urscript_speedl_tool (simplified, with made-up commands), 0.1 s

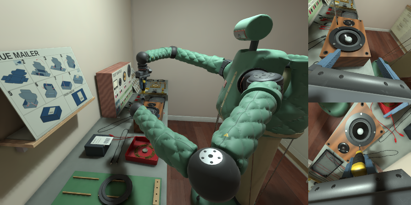R -80 327 1055, 0 100 1, -61 1 -79, 29. L -23 459 861, 30 53 80, 94 0 -35, 110. Base. Camera 1443, 0 40 92, 100 -1 0

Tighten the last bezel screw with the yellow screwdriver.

right: speedl(in_tool([0.017, 0.006, -0.006, 0.00, -0.01, -1.55]), a=5)
right: rq_move(211)
left: speedl(in_tool([0.003, 0.004, -0.001, 0.00, 0.00, 0.00]), a=5)
left: rq_move(0)
set_base([0.000, 0.000, 0.00])
